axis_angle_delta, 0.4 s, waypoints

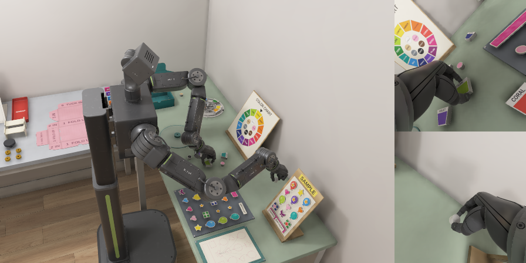R 669 -247 64, -1 0 -100, 100 0 -1, 9, tips 13 23 104, 13 52 105, 5 38 53, -8 36 47, -19 35 43. L 400 -30 21, 0 0 -100, -100 -8 0, 16, tips 13 -18 104, 13 -58 105, 6 -36 57, -8 -34 51, -18 -33 46. Base. Camera -49 -1219 1265, 24 74 -64, 96 -27 5

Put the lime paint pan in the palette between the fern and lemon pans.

right position: 0.0 0.0 0.0; rotation: -1.00 -0.07 -0.02 0.1; gripper: 0.0; thumb: 0.2 1.2 -0.3; index: 0.2 -1.1 -0.3; middle: 0.0 0.0 0.0; ring: 0.0 0.0 0.0; little: 0.0 -0.1 0.1
left position: 3.9 7.0 5.2; rotation: 0.19 0.08 -0.98 0.5; gripper: 0.2; thumb: 0.1 -1.1 -0.2; index: 0.1 1.2 -0.3; middle: 0.0 0.0 -0.3; ring: 0.0 0.0 -0.2; little: 0.0 -0.1 -0.2
